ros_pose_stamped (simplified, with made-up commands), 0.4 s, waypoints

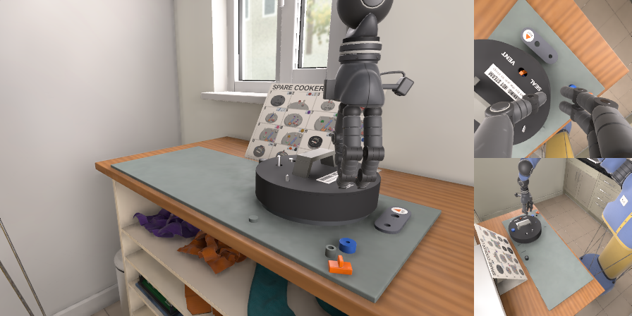R 743 -364 119, 0 -2 -100, -51 -86 2, 24, tips 0 -24 176, 15 23 178, -15 23 178. Base. Camera 362 -701 278, 43 86 -27, 89 -45 -1
pose: {position: {x: 0.7429, y: -0.3645, z: 0.1185}, orientation: {x: 0.965, y: -0.263, z: 0.000, w: 0.008}}
gripper: {position: 0.0238}
thumb: {thumb_x: 0.0000, thumb_y: -0.0237, thumb_z: 0.1761}
index: {index_x: 0.0152, index_y: 0.0225, index_z: 0.1778}
middle: {middle_x: -0.0152, middle_y: 0.0228, middle_z: 0.1780}
base: {forward: 0.0000, left: 0.0000, turn_left: 0.000}

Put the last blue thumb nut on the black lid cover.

pose: {position: {x: 0.7097, y: -0.4028, z: 0.0903}, orientation: {x: 0.997, y: 0.074, z: 0.003, w: 0.007}}
gripper: {position: 0.0239}
thumb: {thumb_x: 0.0000, thumb_y: -0.0238, thumb_z: 0.1761}
index: {index_x: 0.0152, index_y: 0.0223, index_z: 0.1781}
middle: {middle_x: -0.0152, middle_y: 0.0229, middle_z: 0.1780}
base: {forward: 0.0000, left: 0.0001, turn_left: 0.000}
